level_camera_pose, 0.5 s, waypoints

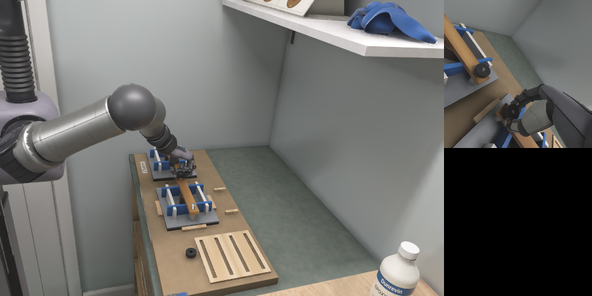R -76 583 954, 0 100 0, 91 0 42, 21, tips 12 22 105, 20 56 105, 5 55 105, -8 34 53. Base. Camera 679, 4 45 89, 100 -9 0
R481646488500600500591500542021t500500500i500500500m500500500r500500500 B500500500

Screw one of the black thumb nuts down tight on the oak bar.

R481646489500600500573500431007t502512497i499495498m500496498r500500497
